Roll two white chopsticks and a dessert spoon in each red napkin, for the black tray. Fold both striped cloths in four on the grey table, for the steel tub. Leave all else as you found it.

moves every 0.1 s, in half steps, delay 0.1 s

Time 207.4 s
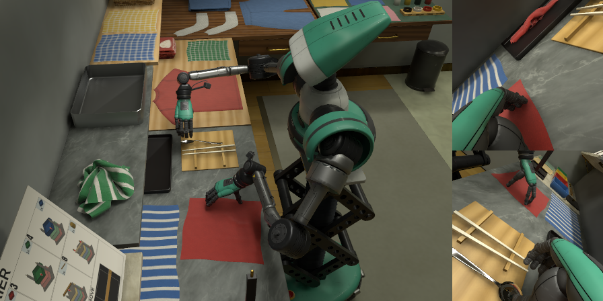C542 R462786595500600500509500400049t515515625i521579626m504579626r487579622l473582610e540731636 L499805513497600501600503492096t515513623i521396625m504394626r487393622l472396602e551749428

L498506542
L500506542
L500506540m501502500
L500506540
L498506540
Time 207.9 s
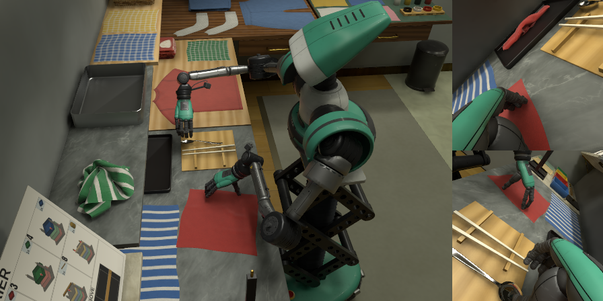C542 R462786595500600500509500400049t515515625i521579626m504579626r487579622l473582610e540731636 L497805524498600500600502491096t515513623i521396625m504394626r487393622l472396602e546753438

L498506542
L498506542
L498506540
L498506540
L498506540
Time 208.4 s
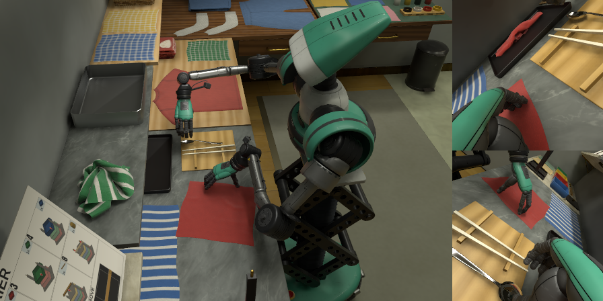C542 R462786595500600500509500400049t515515625i521579626m504579626r487579622l473582610e540731636 L496805535498600500600502491096t515512623i521396625m504394625r487393622l472396602e543755448

L498506540m500500501
L498506540
L501506530
L501506514
hold
